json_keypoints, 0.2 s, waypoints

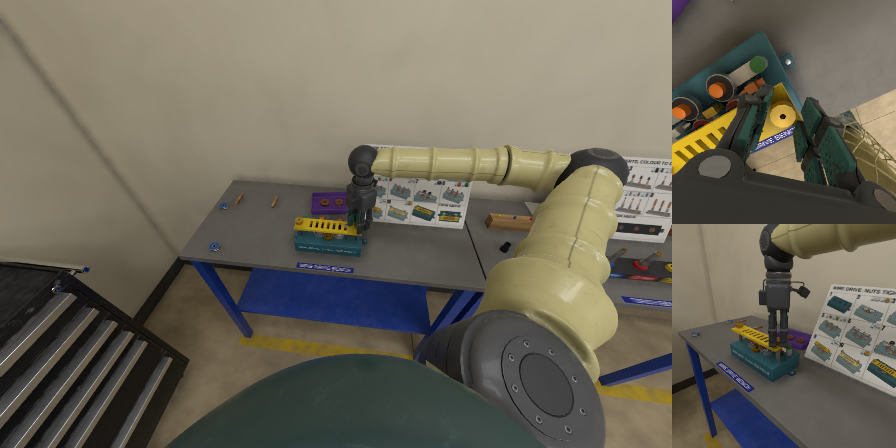R 541 -437 133, 0 0 -100, -100 -3 0, 36. Base. Head -35 45. Camera 117 -48 702, 58 -40 -71, -57 -82 0
{"arm": {"points": [541.8, -437.6, 252.6, 569.0, -436.5, 132.5, 513.4, -438.4, 132.7]}, "base": [0.0, 0.0, 0.000], "head": [-0.611, 0.786]}

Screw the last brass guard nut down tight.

{"arm": {"points": [541.9, -436.9, 252.5, 565.9, -423.7, 132.4, 516.8, -450.0, 132.6]}}
